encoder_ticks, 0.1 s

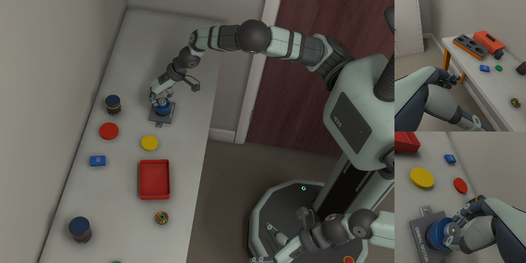R joints 122 5 -46 97 -43 10 -4, 535 -417 924, 0 0 -100, 99 -11 0, 25, tips 13 18 105, 21 55 105, 5 56 105, -8 35 49. L joints 151 54 28 132 31 20 43, 504 192 1056, 40 -74 -54, -70 -63 34, 81, tips 13 10 103, 18 -89 104, 3 -89 105, -11 -90 102. Torso joints 736. Base. Camera 897 516 2233, -27 -49 -83, -91 41 6
3435,2101,1530,3151,1561,2165,2001,25,13,18,105,21,55,105,5,56,105,-8,35,49,3766,2667,2367,3551,2398,2276,2538,81,13,10,103,18,-89,104,3,-89,105,-11,-90,102,736,0,0,2048

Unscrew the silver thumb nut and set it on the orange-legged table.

3429,2103,1535,3131,1569,2156,2015,26,13,19,104,21,59,105,5,60,105,-8,34,48,3764,2666,2368,3550,2398,2275,2539,81,13,10,103,18,-89,104,3,-89,105,-11,-90,102,736,0,0,2048
